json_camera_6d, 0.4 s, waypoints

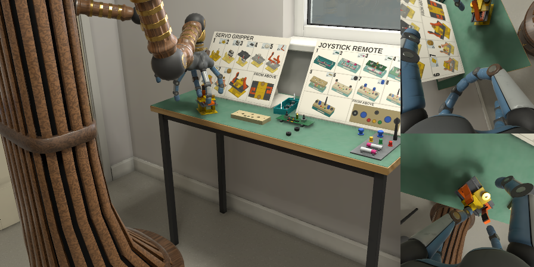R -4 -164 1890, 5 93 37, 38 33 -87, 70, tips 0 5 176, 95 0 179, 0 95 179, -94 0 179. L -101 -310 2089, 61 79 6, -38 36 -85, 0, tips 0 8 162, 131 0 169, 0 -8 162, -131 0 169. Base. Camera 629, -6 -93 -37
{"right": {"position": [-0.004, -0.164, 1.890], "rotation": [0.923, -0.189, 0.335, 0.381, 0.326, -0.865], "gripper": 0.070, "thumb": [0.000, 0.005, 0.176], "index": [0.095, 0.000, 0.179], "middle": [0.000, 0.095, 0.179], "ring": [-0.094, 0.000, 0.179]}, "left": {"position": [-0.101, -0.310, 2.089], "rotation": [0.692, -0.499, -0.522, -0.380, 0.364, -0.851], "gripper": 0.000, "thumb": [0.000, 0.008, 0.162], "index": [0.131, 0.000, 0.169], "middle": [0.000, -0.008, 0.162], "ring": [-0.131, 0.000, 0.169]}, "base": [0.000, 0.000, 0.000]}

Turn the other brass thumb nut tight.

{"right": {"position": [-0.004, -0.170, 1.886], "rotation": [0.980, -0.121, 0.157, 0.190, 0.356, -0.915], "gripper": 0.075, "thumb": [0.000, 0.000, 0.179], "index": [0.095, 0.001, 0.179], "middle": [0.000, 0.094, 0.179], "ring": [-0.095, 0.000, 0.178]}, "left": {"position": [-0.101, -0.310, 2.089], "rotation": [0.688, -0.494, -0.532, -0.391, 0.365, -0.845], "gripper": 0.000, "thumb": [0.000, 0.007, 0.161], "index": [0.131, 0.000, 0.168], "middle": [0.000, -0.006, 0.161], "ring": [-0.131, 0.000, 0.169]}, "base": [0.000, 0.000, 0.000]}
